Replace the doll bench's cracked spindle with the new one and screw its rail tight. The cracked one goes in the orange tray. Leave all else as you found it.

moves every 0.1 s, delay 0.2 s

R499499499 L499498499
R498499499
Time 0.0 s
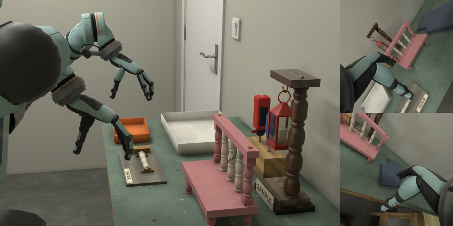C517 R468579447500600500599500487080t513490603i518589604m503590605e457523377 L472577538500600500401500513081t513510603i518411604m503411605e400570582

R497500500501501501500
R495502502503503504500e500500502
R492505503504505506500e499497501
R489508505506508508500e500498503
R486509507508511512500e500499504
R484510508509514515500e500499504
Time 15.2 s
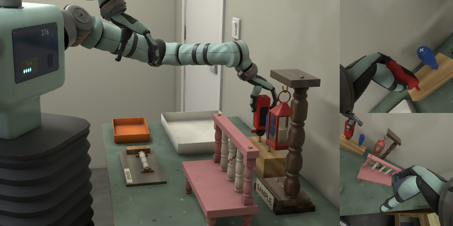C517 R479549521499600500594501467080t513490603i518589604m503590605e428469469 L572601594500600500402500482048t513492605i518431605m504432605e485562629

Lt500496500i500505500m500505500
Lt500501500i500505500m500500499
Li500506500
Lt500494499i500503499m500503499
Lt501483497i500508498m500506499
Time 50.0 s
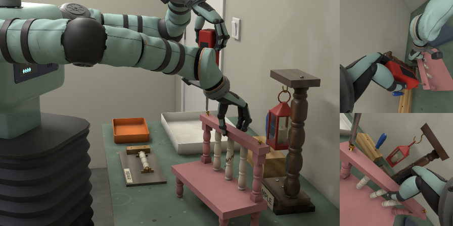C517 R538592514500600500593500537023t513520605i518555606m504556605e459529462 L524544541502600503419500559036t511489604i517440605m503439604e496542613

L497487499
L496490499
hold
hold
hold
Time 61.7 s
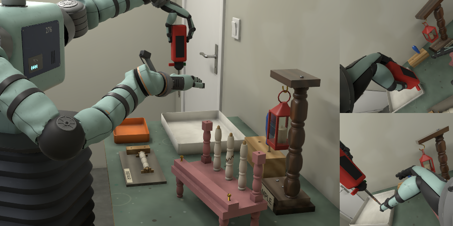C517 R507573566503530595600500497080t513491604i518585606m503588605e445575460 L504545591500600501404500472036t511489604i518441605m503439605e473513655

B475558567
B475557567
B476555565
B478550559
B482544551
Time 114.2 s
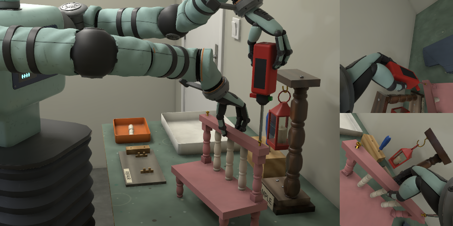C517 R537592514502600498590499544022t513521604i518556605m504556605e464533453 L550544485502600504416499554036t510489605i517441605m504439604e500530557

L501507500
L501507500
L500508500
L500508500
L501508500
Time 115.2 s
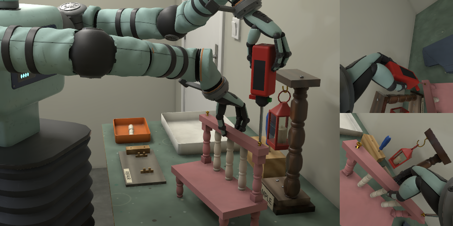C517 R537592514502600498590499544022t513521604i518556605m504556605e464534454 L550545485502600504416499554036t510489604i517441605m504440604e500531558

L501509500
hold
L500509500
hold
hold
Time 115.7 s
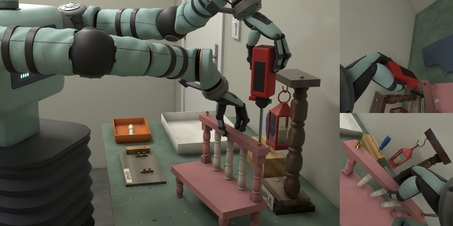C517 R537592514502600498590499544022t513521604i518556605m504556605e464534454 L550546485502600504416499554036t511489605i517441605m504440605e500531558

hold
hold
hold
hold
L500506501
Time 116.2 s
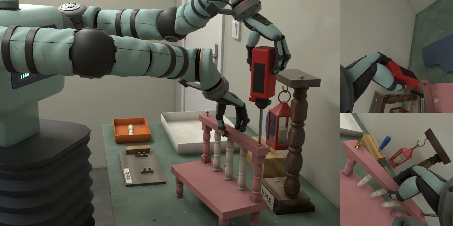C517 R537592514502600498590499544022t513521604i518556605m504556605e464534454 L550547485502600504416499554036t511489605i517441605m504440605e500531558

Lt497473493m500506498
Lt483475494i503516496m500504499
Lt481476494
Lt480476494
Lt479476493
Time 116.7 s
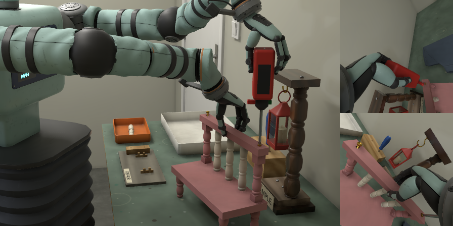C517 R537592514502600498590499544022t513521604i518556605m504556605e464533453 L550547486502600504415499552033t526486604i514438605m503442604e500531558

hold
hold
L500502499
L500498499500501500500
L499498499500495500500
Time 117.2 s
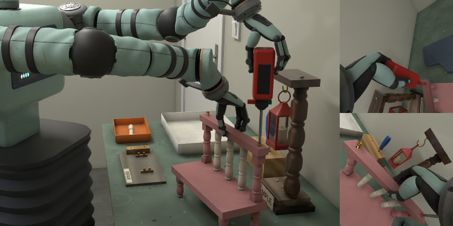C517 R537592514502600498590499544022t513521604i518556605m504556605e464533454 L550547486502600504414499552034t524486604i514438605m503442605e500531558

L499498500500488500500i503518495m502506497
L499498500500485500500i503520495
L499497500501484500500
L499497500501484500500t486475493i502518495m500507498
L499497500500484500500
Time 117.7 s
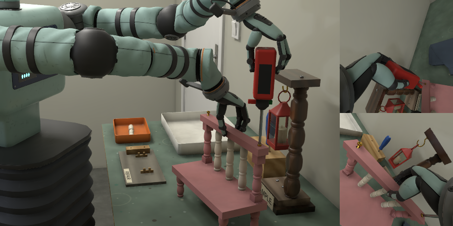C517 R537592514502600498590499544022t514521604i518556605m504556605e464533453 L550546486500600504405499532036t517488604i517439605m504441605e500530555

L499497501500483499500t490474493i500515496m500507498
L499497501500483499500
L499496502500483500500
L498496502500483500500
L498496501500483500500t500476495m499511497
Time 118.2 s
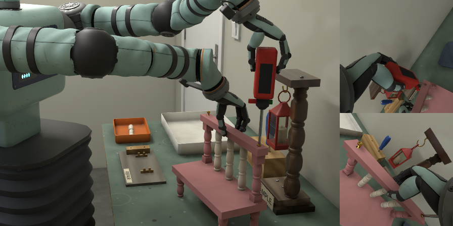C517 R537592514502600498590499544022t514521604i518556605m504556605e464533453 L551546486499600504400499498036t506488604i518440605m505438605e497526548

L498495501501484500500t504477495
L498491501501490500500t508477496
R499503500 L498487501t510476496m498512496
L499490501t510476496
L499495501
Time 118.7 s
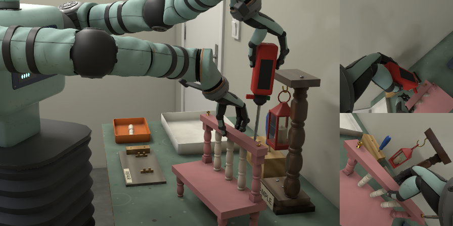C517 R537592514502600498590499544022t514521604i518556605m504556605e464533453 L551544486498600504404499472035t501487603i519441605m506438606e492522540

Lt509475495
hold
hold
Lt506473495m500510497
L498499502
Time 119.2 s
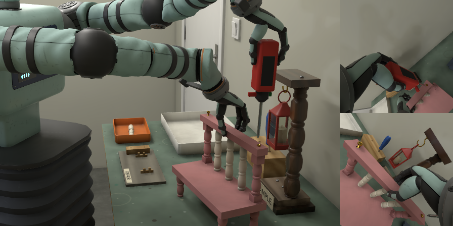C517 R537592514502600498590499544022t514521604i518556605m504556605e464533454 L551542486498600505404499473036t508489604i519441605m504439605e491520539

L498499503
L499499503
L499498502t505473494
hold
hold
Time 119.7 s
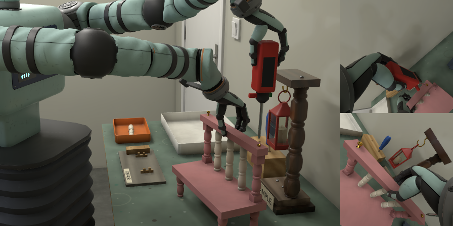C517 R537592514502600498590499544022t514521604i518556605m504556605e464533454 L551543486498600505404499473036t510489605i519441605m505439605e492521539

L496489508499504500500
Rt501529488 L494479516499509499500
L493473524499513497500
L492469529499516497500
L492470533500517498500
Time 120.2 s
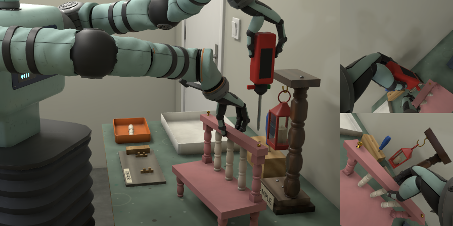C517 R537592514502600498590499544022t514521604i518556605m504556605e464533454 L550537490500600504402501482036t511489605i519440605m505439605e495521545

L492474535500517498500t505473494m499509497
L493479538500517499500
L493484540501518500500
L490491542501518501500
L485498542501517502500
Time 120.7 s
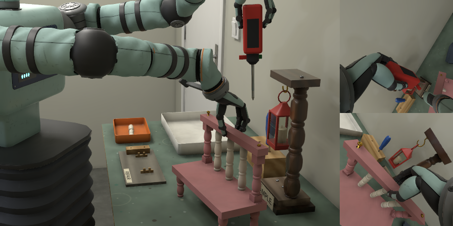C517 R537592514502600498590499544022t513521604i518556605m504556605e464533454 L546525509506600502401505514036t513489605i519440605m504440605e502523569

L479506541501516502500
L473512538501515502500
L470517535501514503500e492521542
L471519531502512503500t501473494i499515496e490521538
L476519525502510503500e490519530
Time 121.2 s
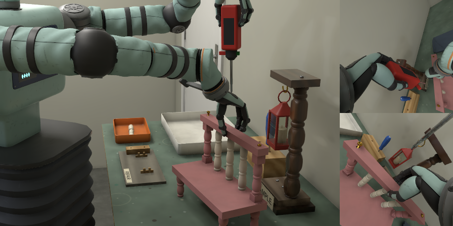C517 R537592514502600498590499544022t513521604i518556605m504556605e464533454 L535528531505600501410504543036t514489605i518440605m504440605e501530594

L481518518501507503500
L489517509501504502500
L495515503
L498508501
L498502500
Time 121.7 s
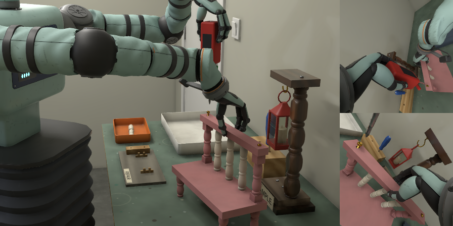C517 R537592514502600498590499544022t513521604i518556605m504556605e464533454 L525539541502600503417500555036t513489605i518440605m504440605e496540609

hold
hold
L499497499
hold
L499499498
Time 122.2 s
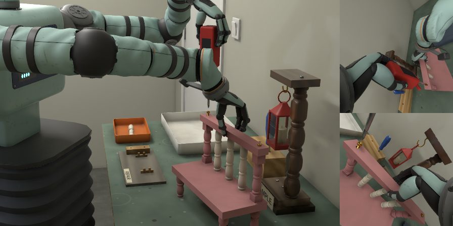C517 R537592514502600498590499544022t513521604i518556605m504556605e464533454 L525541541502600503417500555036t513489605i518440605m504440605e496542610

L499501497502500500500t500473494
L498503497
L498504498
L499506499
L499507500e499513499
